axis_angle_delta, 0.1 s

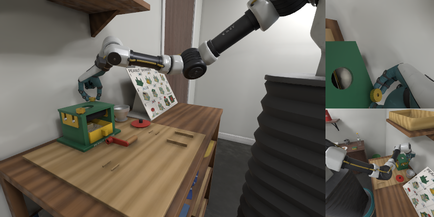R 467 -641 153, -12 -21 -97, 87 -49 0, 24, tips 15 27 124, 24 67 126, 6 66 126, -10 41 66, -22 39 60. Base. Camera 572 45 303, -53 -79 -29, -83 55 2

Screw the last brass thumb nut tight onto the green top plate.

position: 0.0 0.0 0.0; rotation: -0.28 -0.26 -0.92 1.1; gripper: 1.8; thumb: 0.0 0.5 0.0; index: 0.0 -0.2 -0.1; middle: 0.0 0.0 -0.1; ring: 0.0 0.0 0.0; little: 0.0 0.0 0.0
base: 0.0 0.0 0.0
